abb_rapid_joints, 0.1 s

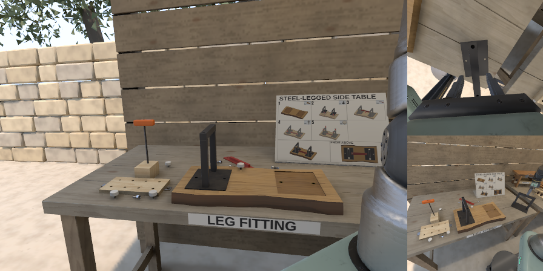R joints 56 24 -25 103 12 56 -77, 160 -477 198, 0 1 -100, -16 -99 -1, 52. Torso joints 509. Camera -85 379 355, 86 -45 -22, -47 -88 -4
MoveAbsJ [56.2,23.5,-24.9,103.3,11.9,56.0,-76.6], vmax, fine, tool0;
g_MoveTo 51.8;
Set_torso [508.8];

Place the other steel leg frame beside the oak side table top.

MoveAbsJ [56.3,24.1,-24.6,103.7,12.2,55.0,-76.8], vmax, fine, tool0;
